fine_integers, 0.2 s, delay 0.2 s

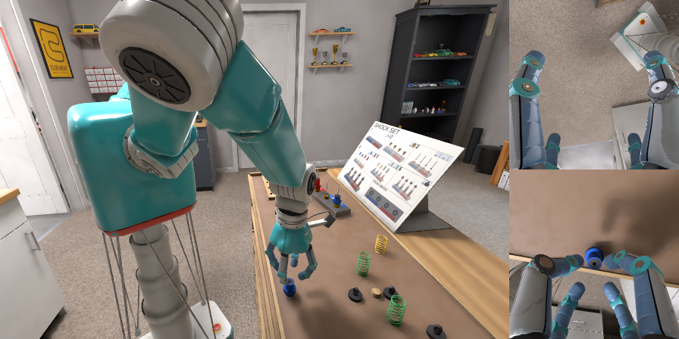R 182 -496 936, 0 0 -100, -90 -43 0, 35, tips 0 -24 123, 24 0 123, 0 24 123, -25 0 123. L 368 329 1179, -1 0 -100, 0 -100 0, 126, tips 0 73 123, 73 0 123, 0 -73 123, -73 0 123. Base. Camera -101 -763 1327, 55 74 -37, 79 -61 -4
18223,-49619,93612,26511,-16807,-47,3542,0,-2447,12280,2419,0,12313,0,2435,12284,-2456,0,12266,36772,32872,117948,31397,-1,-191,12610,0,7273,12312,7280,0,12308,0,-7278,12309,-7280,0,12308,0,0,0

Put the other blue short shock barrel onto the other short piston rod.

18197,-49609,90278,26576,-16706,-56,3526,0,-2369,12284,2438,0,12321,0,2392,12280,-2426,0,12211,36790,32864,117941,31397,-1,-199,12610,0,7273,12311,7280,0,12308,0,-7278,12309,-7280,0,12308,-6,0,0
